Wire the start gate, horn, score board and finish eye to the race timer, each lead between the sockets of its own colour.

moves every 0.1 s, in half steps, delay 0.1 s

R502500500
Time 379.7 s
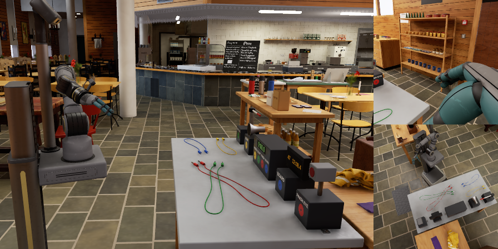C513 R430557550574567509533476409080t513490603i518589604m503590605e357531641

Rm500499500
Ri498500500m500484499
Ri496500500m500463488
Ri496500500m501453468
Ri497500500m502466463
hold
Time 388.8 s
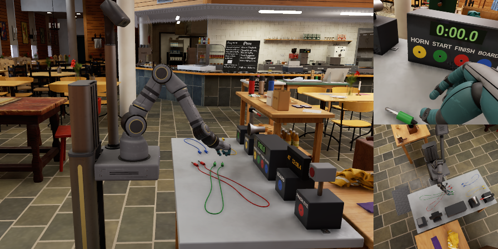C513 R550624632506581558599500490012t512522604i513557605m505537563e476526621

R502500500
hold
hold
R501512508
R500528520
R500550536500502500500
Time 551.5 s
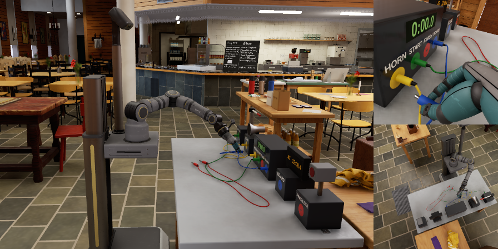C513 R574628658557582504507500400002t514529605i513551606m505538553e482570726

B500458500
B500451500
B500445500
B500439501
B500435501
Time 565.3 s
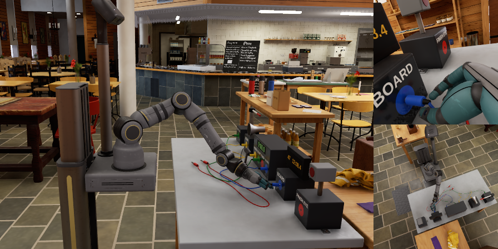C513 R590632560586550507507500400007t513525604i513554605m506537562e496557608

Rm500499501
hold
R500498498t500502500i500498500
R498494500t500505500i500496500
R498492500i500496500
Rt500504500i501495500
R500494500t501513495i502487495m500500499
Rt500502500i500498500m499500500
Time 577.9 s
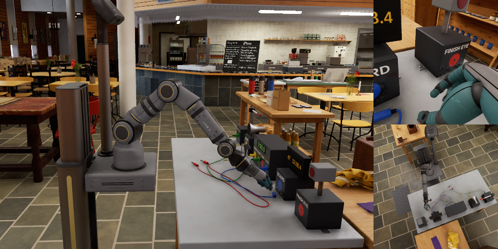C513 R582626543546582533558501418015t513520604i513559605m505537562e487537566

R538476496500450500500
R541488492500446498500
R533492489500460496500
hold
hold
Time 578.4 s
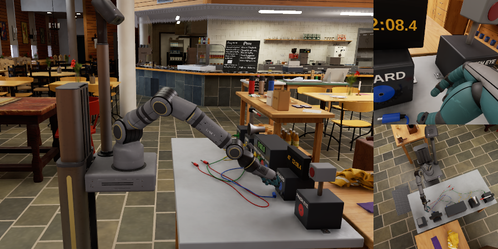C513 R588623543535582545579500438018t513518604i513561606m505537562e483546544

hold
hold
hold
B500501500
B500506501
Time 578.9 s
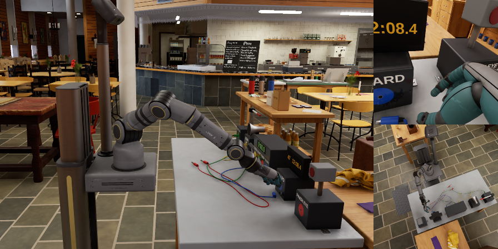C513 R588623543535582545579500439018t513518604i513561606m505537562e482547543

B500514501
B501516501
hold
hold
hold
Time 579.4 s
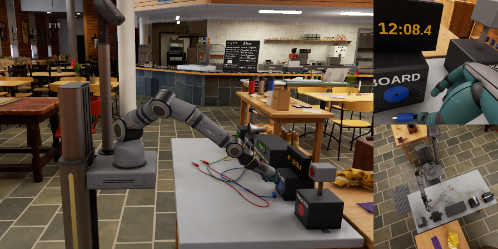C513 R588623548535582545579500439018t513518604i513561606m505537562e482547548

hold
hold
R507506509500504500500
R514516521500506500500
R524530538500510500500
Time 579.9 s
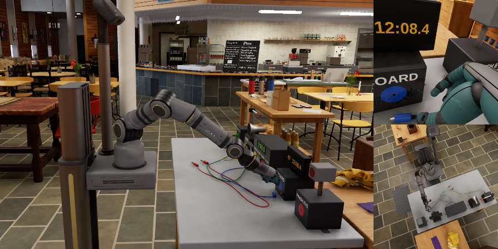C513 R589624549535582545579500438018t513518604i513561606m505537562e483547549

R531542545500514500500
R528554541500512500500
R523560530500510500500
R514560517
R507556509
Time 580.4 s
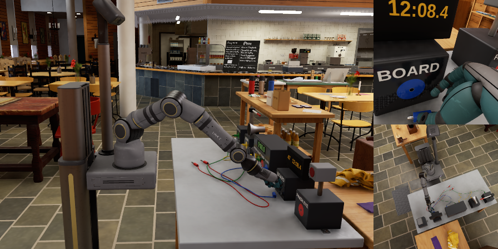C513 R594634556538582543574500433018t513518604i513561606m505537562e493550559

R502542504
R500530502
hold
hold
hold
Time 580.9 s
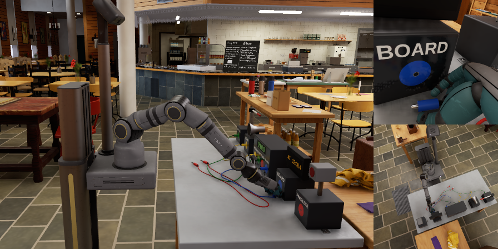C513 R594640556539582542574500433018t513518604i513561606m505537562e495554560

hold
Rt500505500i500494500
hold
Ri500494500
Rt500504500i500494500
Rt499504500i500493500
Ri500493499
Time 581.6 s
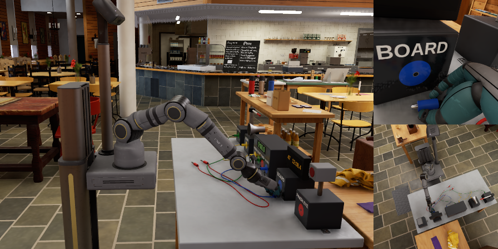C513 R594640556539582542574500433009t513524604i513554606m505537562e495554560

Rt500504500i501492499
Rt500503499i501494498
Rt501511497i502489496m500500498
Rt501518493i503482492m500500497
Rt501520492i503482492
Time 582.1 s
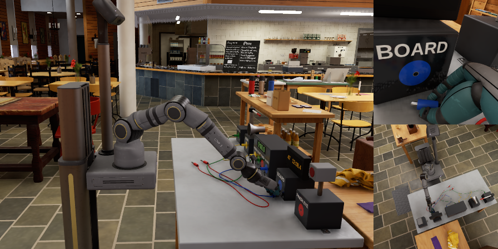C513 R594640556539582542574500433004t513526604i514548605m505537561e495554560

Rt501517494i502485494m500500497
Rt500510497i501490497
Rt500508498i501492498m500500497
Rt500509497i501491497
Rt500512497i502489496m500500497
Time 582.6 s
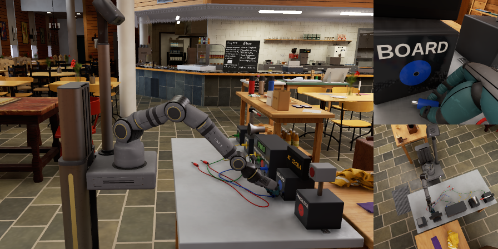C513 R594640556539582542574500433004t513526604i513548606m505537557e495554560

Rt501514496i503487495
Rt501516495i503485494m500500498
R500498500t501518494i502484493m500500498
R498494500t501516495i501485494m500501498
R494486499t501513495i502487495
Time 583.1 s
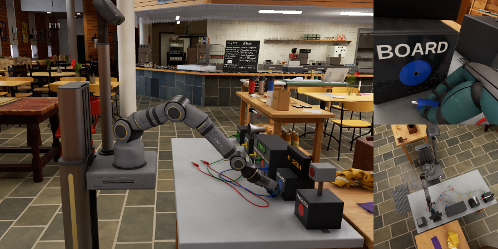C513 R594640556538582542574500433003t513527604i513548605m505537553e495554560

R486476499t500508497i501493497
R478464498500502496500
R466452499499506490500
R462450502500514476500
R464452506500526458500
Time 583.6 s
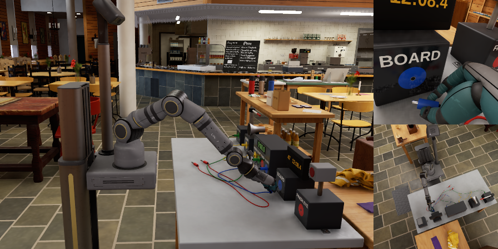C513 R590633556544580541572496431004t513526604i513549605m505538553e491546562

R469458507496540444500
R473462509490552439500t501510497i502491497
R475466509485564447500t501512497i502489497
R475474509484576461500t501514496i502487496
R475484509493580487500t501515495i502485494
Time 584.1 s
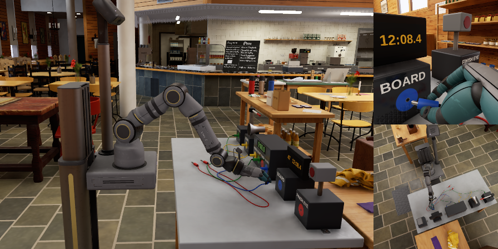C513 R586625558579559516539472412003t513527604i514549606m505538553e493542576

R475496511508574515500t502517494i503483493
R479508510524560540500t502519493i504481492
R489518511540540554500
R507522513544520554500t503520492i501481491
R529524513538508540500
